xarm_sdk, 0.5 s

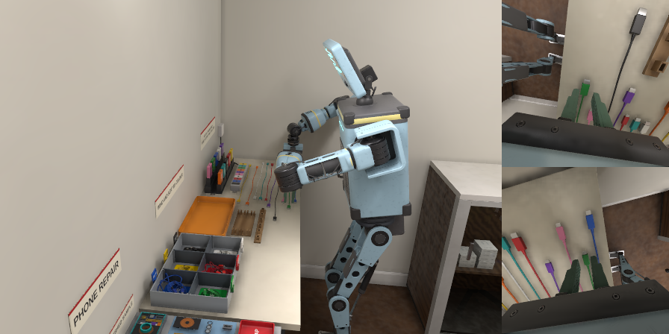R 306 -538 39, 0 -1 -100, -100 1 0, 21. L 314 -28 41, 0 0 -100, 100 -3 0, 24. Base. Camera 336 1747 872, 9 -93 -35, -99 -10 3
right.set_servo_cartesian([305.6, -538.3, 38.8, 179.8, -0.4, -90.6])
right.set_gripper_position(160)
left.set_servo_cartesian([314.0, -28.5, 40.9, 179.7, -0.2, 88.3])
left.set_gripper_position(186)
base.move(0.0, 0.0, 0.0)

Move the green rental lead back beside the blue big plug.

right.set_servo_cartesian([304.5, -537.3, 8.9, 179.9, -0.5, -90.6])
left.set_servo_cartesian([312.8, -27.9, 10.1, 179.7, 0.1, 88.2])
